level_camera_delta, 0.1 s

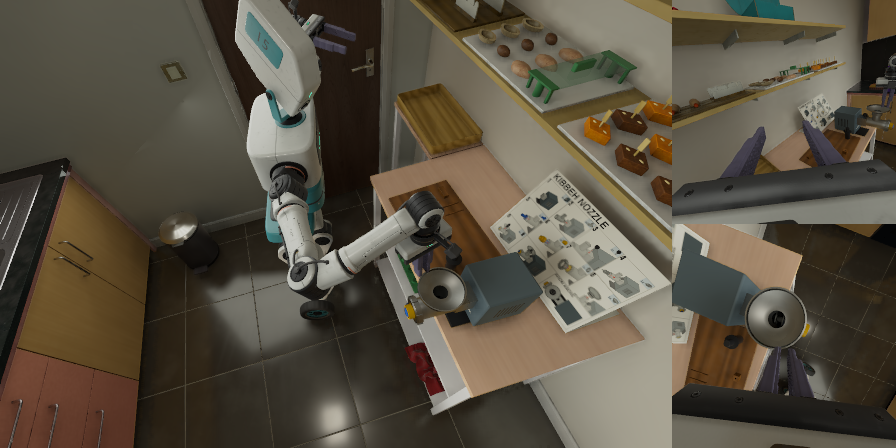R 154 798 390, 9 100 -3, -88 7 -47, 13. L -15 552 1138, 89 17 -42, -43 6 -90, 69. Base. Camera 1075, -8 82 57, 100 10 0

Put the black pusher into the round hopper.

R501499502494451501540 L500500500 B500500500
